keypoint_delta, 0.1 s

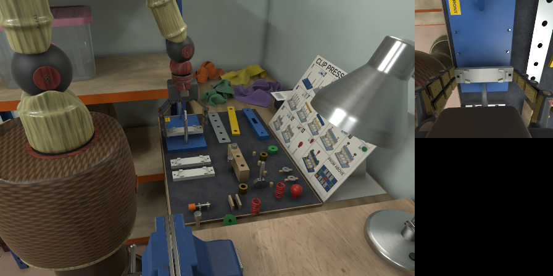R -76 537 866, 0 100 -1, 98 0 20, 121. Camera 551, 0 55 84, 100 0 0

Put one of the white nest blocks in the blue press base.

R500506501510499502490499498
